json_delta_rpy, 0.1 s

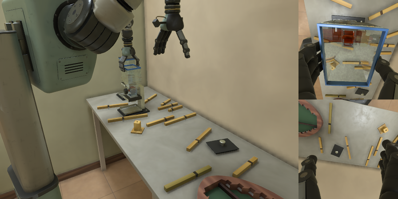R 452 -174 1302, 0 0 -100, 0 100 0, 126, tips 0 -75 145, 23 74 147, 0 74 147, -23 74 147. L 670 392 1113, 1 -1 -100, 96 -26 1, 96, tips 0 60 145, 23 -53 146, 0 -53 146, -23 -53 146. Base. Camera -201 -725 1441, 63 68 -38, 72 -69 -4

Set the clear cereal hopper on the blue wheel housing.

{"left": {"position": {"x": -1.1, "y": 0.3, "z": 0.2}, "grip": 0.64}}
